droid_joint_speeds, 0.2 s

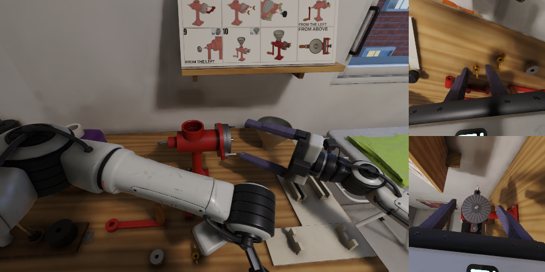R joints 9 55 -17 111 -50 27 -161, 527 -167 163, 60 80 -2, -4 0 -100, 104. L joints 86 -4 -100 105 -110 95 134, 358 -48 7, 31 14 -94, -41 91 0, 44. Torso joints 355. Base. Head -6 38. Camera 156 -9 479, 79 -8 -61, -10 -100 0

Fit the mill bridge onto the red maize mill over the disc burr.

[-0.01, 0.00, 0.01, 0.00, 0.00, 0.00, 0.00, 0.19, 0.12, -0.05, 0.16, 0.06, 0.17, 0.16, 0.02, 0.66, 0.000, 0.000, 0.000, 0.00, 0.00, 0.00]
